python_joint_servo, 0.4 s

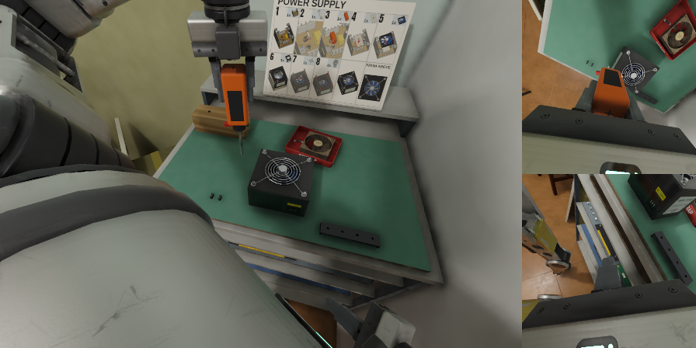R joints -28 9 -17 131 -136 74 -97, 232 -13 29, 17 76 -63, 86 20 47, 0. L joints 109 81 -86 122 -74 108 -90, 322 336 301, -1 -1 -100, 71 -70 0, 42. Torso joints 479. Base. Head 44 51. Camera 95 53 507, 45 44 -78, 69 -72 0
right.servo_j([-0.496, 0.164, -0.294, 2.285, -2.381, 1.290, -1.701])
right.gripper.move(0.000)
left.servo_j([1.906, 1.408, -1.495, 2.130, -1.290, 1.882, -1.578])
left.gripper.move(0.042)
torso.move(0.479)
base.move(0.000, 0.000, 0.000)
head.move(0.766, 0.889)

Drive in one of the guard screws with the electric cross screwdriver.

right.servo_j([-0.497, 0.164, -0.295, 2.286, -2.382, 1.290, -1.701])
left.servo_j([1.893, 1.316, -1.453, 2.260, -1.213, 1.837, -1.594])
left.gripper.move(0.032)
head.move(0.764, 0.888)
